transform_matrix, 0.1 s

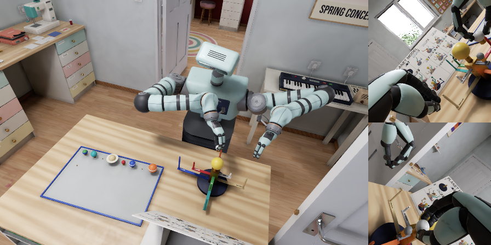R 475 90 176, 30 17 -94, 79 51 34, 14, tips 13 25 104, 21 52 105, 5 51 105. L 468 256 171, 33 -10 -94, -90 28 -34, 0, tips 13 -35 104, 20 -42 105, 5 -41 105. Base. Camera 1153 86 888, -72 -17 -67, -28 96 7
right matrix: -0.539 0.789 0.295 0.475 0.842 0.510 0.175 0.090 -0.013 0.343 -0.939 0.176; gripper: 0.014; thumb: 0.013 0.025 0.104; index: 0.021 0.052 0.105; middle: 0.005 0.051 0.105
left matrix: -0.300 -0.896 0.328 0.468 -0.954 0.282 -0.104 0.256 0.001 -0.344 -0.939 0.171; gripper: 0.000; thumb: 0.013 -0.035 0.104; index: 0.020 -0.042 0.105; middle: 0.005 -0.041 0.105
base: 0.000 0.000 0.000

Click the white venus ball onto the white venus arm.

right matrix: -0.466 0.826 0.317 0.513 0.885 0.441 0.153 0.130 -0.013 0.352 -0.936 0.196; gripper: 0.000; thumb: 0.014 0.036 0.101; index: 0.019 0.046 0.103; middle: 0.005 0.046 0.103
left matrix: -0.302 -0.895 0.328 0.469 -0.953 0.283 -0.105 0.256 0.001 -0.344 -0.939 0.171; thumb: 0.013 -0.038 0.103; index: 0.019 -0.040 0.104; middle: 0.005 -0.039 0.104
